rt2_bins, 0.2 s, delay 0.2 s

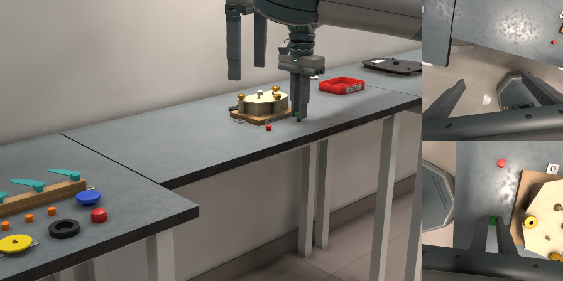R 560 -121 25, 0 0 -100, 92 -40 0, 18. L 559 259 229, 0 0 -100, 0 -100 0, 128. Camera 91 1384 491, 42 -85 -33, -90 -44 -1

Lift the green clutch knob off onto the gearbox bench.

0 128 128 128 128 128 128 188 128 128 128 128 128 128 0
